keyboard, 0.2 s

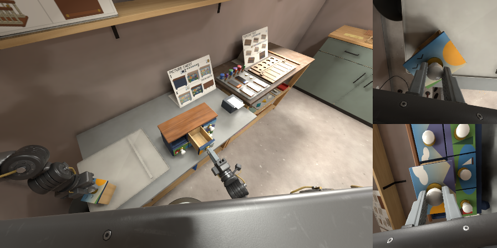R 123 628 281, -48 -1 88, 4 100 3, 26. L -430 639 105, 0 100 0, 87 0 49, 26. Base. Camera 795, 0 81 59, 100 0 0

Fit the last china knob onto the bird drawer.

R> a4 w6 x26 L> e5 x26
